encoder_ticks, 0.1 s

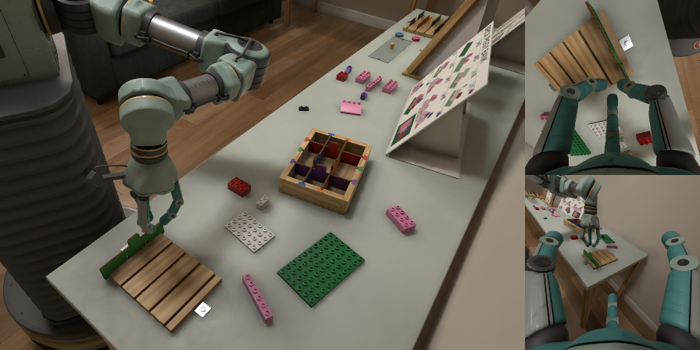R joints 18 55 -16 128 -78 46 -131, 416 -127 252, 30 95 -7, 92 -31 -26, 142, tips 0 -82 147, 71 41 147, -71 41 147. L joints 66 54 -68 121 113 -109 126, 435 233 88, 9 -13 -99, -89 -46 -2, 18, tips 0 17 147, 15 -9 147, -14 -8 147. Torso joints 295. Base. Camera 929 210 642, -65 33 -68, 43 90 3
2250,2669,1867,3506,1164,2573,554,142,0,-82,147,71,41,147,-71,41,147,2800,2666,1278,3424,3339,804,3476,18,0,17,147,15,-9,147,-14,-8,147,295,0,0,2048

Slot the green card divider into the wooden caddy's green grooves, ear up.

2250,2669,1867,3506,1164,2573,554,142,0,-82,147,71,41,147,-71,41,147,2782,2615,1280,3424,3305,829,3500,18,0,16,147,15,-9,147,-15,-9,147,295,0,0,2048
